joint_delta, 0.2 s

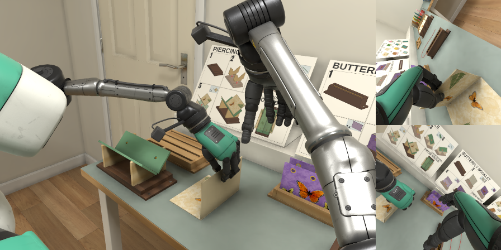R joints 137 55 -74 102 -94 98 -134, 550 -216 1072, 0 0 -100, 100 0 0, 96, tips 15 -12 123, 21 106 124, 4 106 125, -13 107 122, -28 104 102. L joints 131 16 -103 81 117 -46 -40, 603 -109 894, 34 -1 -94, 5 100 1, 0, tips 15 -39 124, 24 -53 125, 6 -52 126, -10 -41 65, -22 -39 59. Torso joints 95. Base. Camera 90 -417 1278, 71 59 -39, 64 -77 1

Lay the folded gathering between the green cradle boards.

L501499502498501497499501t502482493i498506498m499509495r500500497l501500497
